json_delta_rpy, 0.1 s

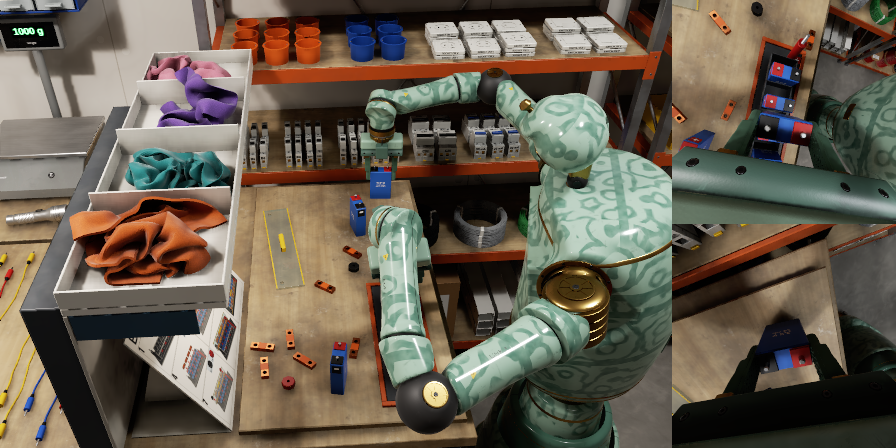R 536 -397 92, -1 0 -100, -98 -21 1, 58. L 390 138 208, -2 -42 -91, -94 -30 16, 58. Base. Camera 265 1084 1077, 21 -77 -61, -97 -25 -2

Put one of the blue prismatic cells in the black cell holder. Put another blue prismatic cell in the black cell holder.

{"right": {"grip": 0.43}, "left": {"position": {"x": 0.0, "y": -1.0, "z": -9.0}, "grip": 0.43}}
